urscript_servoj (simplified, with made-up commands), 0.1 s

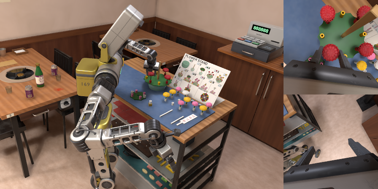R joints -37 72 54 105 91 -87 153, 363 -486 219, 37 21 -91, 49 -87 0, 110. L joints 74 94 -83 128 63 -93 113, 309 464 162, 7 42 -91, 98 -20 -2, 49. Torso joints 483. Base. Camera 221 -1285 1000, 1 86 -51, 100 3 7
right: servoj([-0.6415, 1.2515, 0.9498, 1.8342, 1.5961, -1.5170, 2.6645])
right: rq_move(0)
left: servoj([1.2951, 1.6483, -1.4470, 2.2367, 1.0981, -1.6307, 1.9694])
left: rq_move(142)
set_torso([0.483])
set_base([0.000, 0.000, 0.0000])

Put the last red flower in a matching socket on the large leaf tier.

left: servoj([1.2734, 1.6428, -1.4653, 2.2318, 1.0754, -1.6023, 1.9853])
left: rq_move(165)
set_base([0.000, 0.000, -0.0005])
